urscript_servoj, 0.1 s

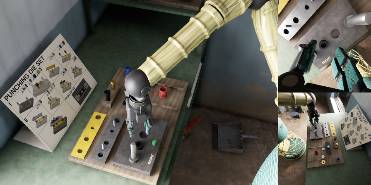R joints 147 23 45 112 -44 -64 -67, 626 -47 162, 1 0 -100, -83 -55 0, 48. Torso joints 494. Camera 354 596 1080, 27 -64 -72, -93 -37 -1
servoj([2.5653, 0.4042, 0.7846, 1.9598, -0.7634, -1.1223, -1.1720])
rq_move(146)
set_torso([0.494])

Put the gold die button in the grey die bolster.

servoj([2.5895, 0.4714, 0.7782, 1.9377, -0.7688, -1.1980, -1.2245])
rq_move(147)
